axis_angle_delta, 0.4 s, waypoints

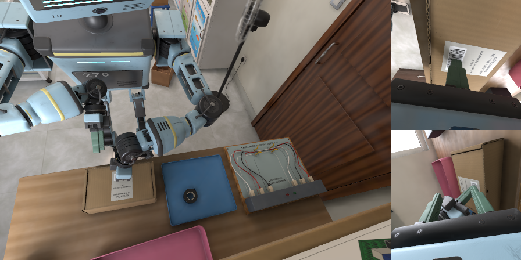R 417 -58 197, 84 -5 -54, -54 4 -84, 59. L 499 -4 97, 10 -25 -96, 99 -7 13, 0. Base. Camera 750 85 860, -45 29 -84, 25 95 19

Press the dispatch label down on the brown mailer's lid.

right position: 0.1 0.0 0.0
left position: -0.2 0.5 3.1; rotation: 0.24 -0.14 -0.96 1.1; gripper: 4.0
